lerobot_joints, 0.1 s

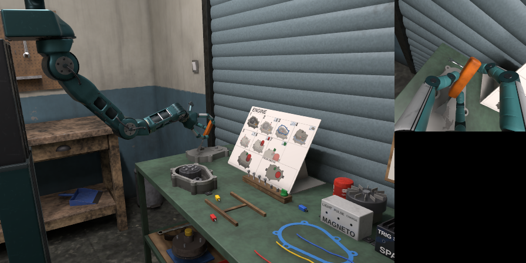R joints -13 34 70 43 -52 65, 738 194 148, 85 6 -53, 8 -100 1, 51, tips 0 -10 154, 39 23 153, -39 23 153. Torso joints 721. Base. Camera 39 -1237 520, 40 89 -24, 91 -42 -5
{"j1.pos": -13.1, "j2.pos": 33.9, "j3.pos": 69.9, "j4.pos": 43.0, "j5.pos": -51.7, "j6.pos": 65.1, "grip.pos": 35, "thumb_x.pos": 0.0, "thumb_y.pos": -10.4, "thumb_z.pos": 153.8, "index_x.pos": 39.3, "index_y.pos": 22.7, "index_z.pos": 152.8, "middle_x.pos": -39.5, "middle_y.pos": 22.8, "middle_z.pos": 152.7, "t1.pos": 721.2, "forward.pos": 0.0, "left.pos": 0.0, "turn_left.pos": 0.0}

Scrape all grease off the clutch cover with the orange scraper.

{"j1.pos": -11.9, "j2.pos": 40.0, "j3.pos": 59.5, "j4.pos": 46.5, "j5.pos": -49.3, "j6.pos": 60.0, "grip.pos": 24, "thumb_x.pos": 0.0, "thumb_y.pos": 6.5, "thumb_z.pos": 144.7, "index_x.pos": 35.2, "index_y.pos": 19.6, "index_z.pos": 152.2, "middle_x.pos": -35.2, "middle_y.pos": 19.6, "middle_z.pos": 152.2, "t1.pos": 721.2, "forward.pos": 0.0, "left.pos": 0.0, "turn_left.pos": 0.0}
